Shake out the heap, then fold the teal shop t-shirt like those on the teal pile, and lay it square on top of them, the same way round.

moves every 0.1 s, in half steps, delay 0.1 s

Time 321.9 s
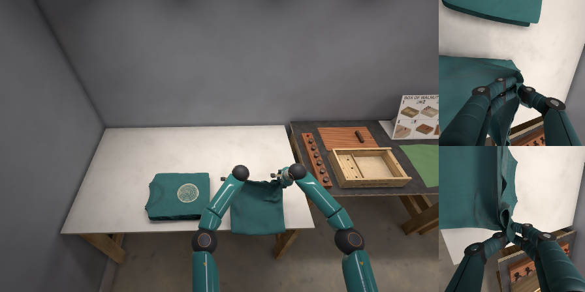C549 R576751406500591541499459591000t500493645i512506647m488504647e607707316 L517751406500591541500459591000t500513645i512500647m488500646e482707317

R500550530508500500500 L500552530508500500500
R500552527510500499500 L502552526508500500500
R500554524510500499500 L499554523508500500500
R499556520508500500500 L499556520510500499500
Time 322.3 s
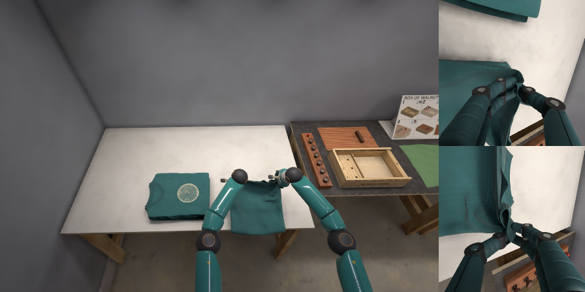C549 R576763412500589546499454589000t500493645i512506647m488504647e605713317 L517763412500589546500454589000t500513645i512500646m488500646e485714318

R500554518508500500500 L498556518510500499500
R501550516508500500500 L499550514508500500500
R499542511507500502500 L502540511506500500500
R500532508506500500500 L501532507504500499500
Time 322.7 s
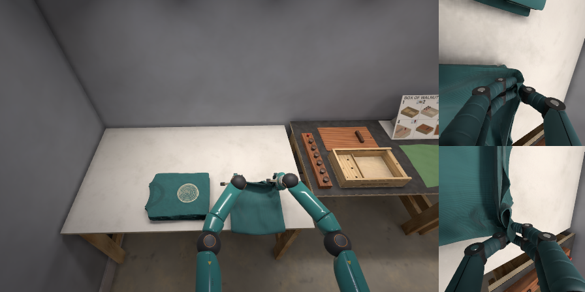C549 R576774416500586551499449586000t500493645i512506647m488504647e605720317 L517774416500586551500449586000t500513645i512500646m488500646e485720318

R500522506 L500522503504500499500
R499512501 L499512501503500500500
R500504500
hold
